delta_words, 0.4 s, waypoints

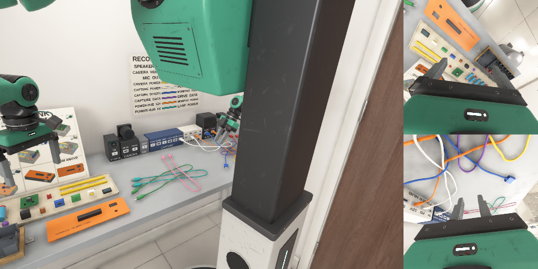R 113 465 1047, -44 87 -24, 48 0 -88, 34. L -423 335 508, 0 100 0, -36 0 -93, 110. Base. Camera 548, 2 39 92, 100 -5 0

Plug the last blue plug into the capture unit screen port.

R right 15 down 6 near 49 ccw 25 L right 0 B500500500
